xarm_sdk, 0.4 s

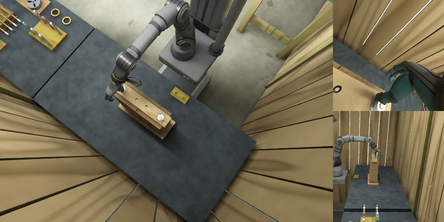R 536 -52 336, 0 0 -100, 97 -25 0, 45, tips 13 9 105, 18 67 105, 4 66 105. Base. Camera 613 281 1296, -16 -11 -98, -60 80 0
arm.set_servo_cartesian([535.9, -52.3, 336.1, 180.0, 0.2, 75.8])
arm.set_gripper_position(471)
arm.move_thumb(13.3, 9.4, 104.6)
arm.move_index(17.6, 67.0, 105.4)
arm.move_middle(3.6, 66.3, 105.0)
base.move(0.0, 0.0, 0.0)

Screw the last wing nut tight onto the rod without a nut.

arm.set_servo_cartesian([534.6, -78.4, 335.5, 179.8, 0.2, 75.8])
arm.set_gripper_position(424)
arm.move_thumb(12.2, 13.6, 104.6)
arm.move_index(17.3, 66.5, 104.7)
arm.move_middle(3.2, 66.5, 104.9)
